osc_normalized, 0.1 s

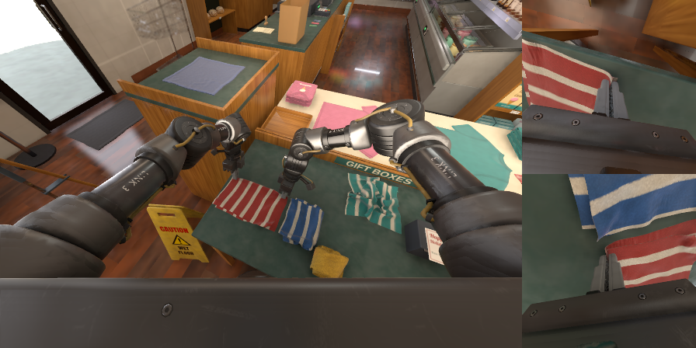R 494 -103 823, -13 12 -98, -90 40 17, 3. L 596 120 823, -18 2 -98, 90 -41 -17, 3. Base. Head 0 54. Camera 123 0 1503, 58 0 -81, 0 -100 0

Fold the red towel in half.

[0.000, 0.000, 0.000, 0.000, 0.000, 0.000, 0.94, 0.000, 0.000, 0.000, 0.000, 0.000, 0.000, 0.94, 0.000, 0.000, 0.000, 0.000, 0.000]
